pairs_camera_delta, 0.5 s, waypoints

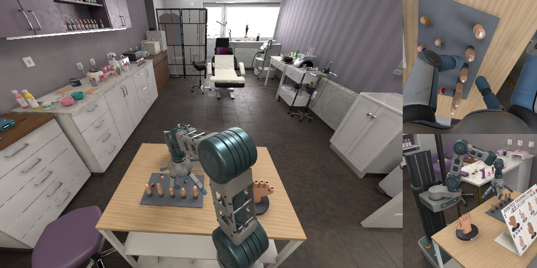R -92 228 727, 0 80 60, -52 51 -69, 36, tips 0 -28 158, 124 0 138, 0 27 158, -124 0 138. Base. Camera 753, 0 -81 -59

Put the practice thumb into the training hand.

position x=+2 y=+54 z=+40 rotation rx=-0.2 ry=+0.1 rz=+0.6 grip=+1 thumb thumb_x=+0 thumb_y=+1 thumb_z=+1 index index_x=+0 index_y=+0 index_z=+0 middle middle_x=+0 middle_y=+0 middle_z=+0 ring ring_x=+0 ring_y=+0 ring_z=+0 | base forward=+0 left=+0 turn_left=+0.0
